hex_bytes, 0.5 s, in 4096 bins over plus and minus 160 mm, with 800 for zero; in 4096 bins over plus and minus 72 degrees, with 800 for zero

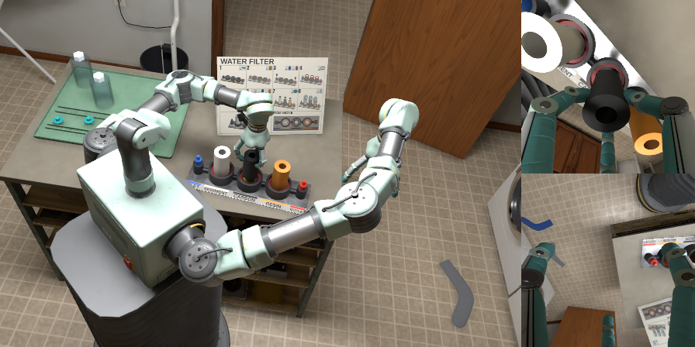R 417 1000 826, 0 100 0, -68 0 74, 142, tips 0 -82 147, 71 41 147, -71 41 147. L 85 1178 1017, -1 100 -1, 46 1 89, 47, tips 0 30 146, 29 -17 146, -26 -16 146. Base. Camera 1321, 7 78 63, 100 -9 0

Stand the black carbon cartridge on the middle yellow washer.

8008008008008008000008008008008008008008008008008017FA8AF800800800C6D800800800800800800800800800800800800
